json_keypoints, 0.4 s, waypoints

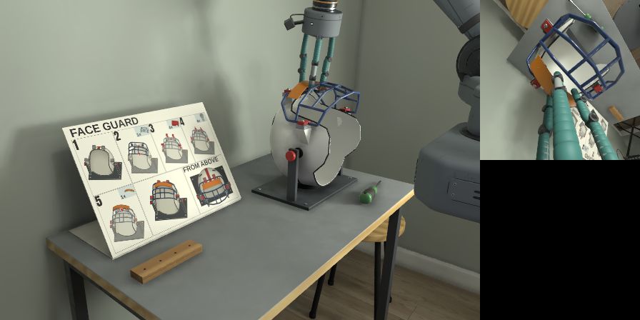R 589 -259 321, 18 -10 -98, -98 0 -18, 51. Camera -15 760 472, 62 -72 -31, -76 -65 0
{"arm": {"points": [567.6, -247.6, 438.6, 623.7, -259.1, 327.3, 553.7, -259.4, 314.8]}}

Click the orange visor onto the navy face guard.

{"arm": {"points": [567.3, -250.1, 434.9, 617.8, -260.6, 322.2, 556.8, -260.2, 311.8]}}
